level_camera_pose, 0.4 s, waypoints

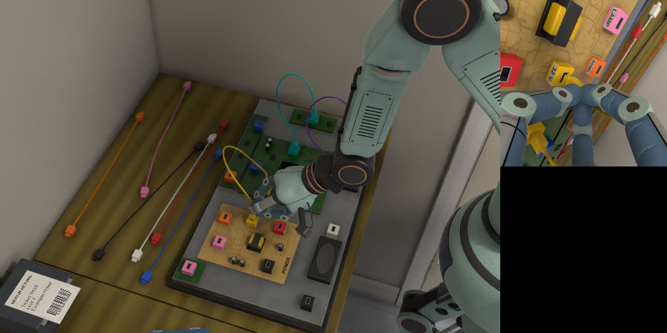R 19 997 737, -67 73 12, -68 -67 30, 0, tips 0 -10 146, 5 1 147, -8 3 147. Base. Camera 1907, 0 76 65, 100 0 0
R505749434433573512432433530000t500500500i500500500m500500500 B500500500

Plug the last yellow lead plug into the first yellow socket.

R505750434433573511432433530000t500504498i491496495m509496496
